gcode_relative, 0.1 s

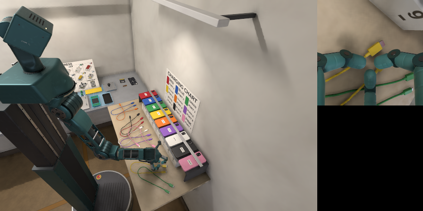R 513 -12 34, 45 -2 -89, 40 -89 22, 15, tips 0 -16 136, 13 8 136, -14 8 137. Base. Camera 445 -524 1016, 5 74 -67, 100 -4 3

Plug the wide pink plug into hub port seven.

G91 G1 X4.2 Y-0.1 Z-7.2 A0.0 B0.0 C-0.4 S15.1
